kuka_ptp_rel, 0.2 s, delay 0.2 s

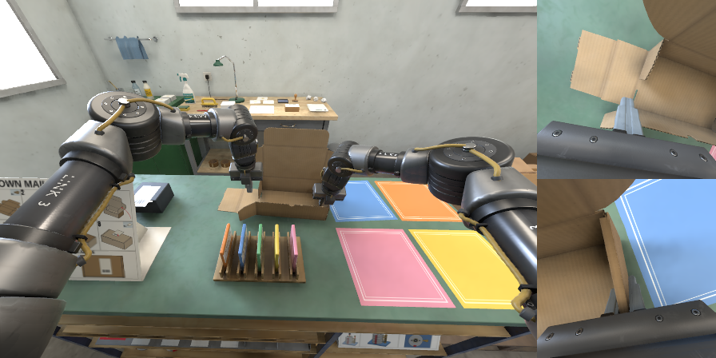R joints 97 14 -116 73 -59 -3 -30, 684 -162 22, 33 -1 -94, 1 -100 1, 9. L joints 106 11 -113 74 -70 12 -21, 646 137 105, 17 -1 -99, 9 -100 2, 0. Torso joints 713. Base. Head 6 38. Camera 133 10 562, 78 8 -61, 10 -99 0

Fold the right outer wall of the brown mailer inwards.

R: PTP_REL {A1 0.07, A2 -0.11, A3 0.02, A4 -0.04, A5 -0.11, A6 0.04, A7 0.06}
R: GRIP(0.0)
L: PTP_REL {A1 0.59, A2 0.38, A3 -1.75, A4 5.34, A5 1.72, A6 2.57, A7 2.94}
L: GRIP(0.1)
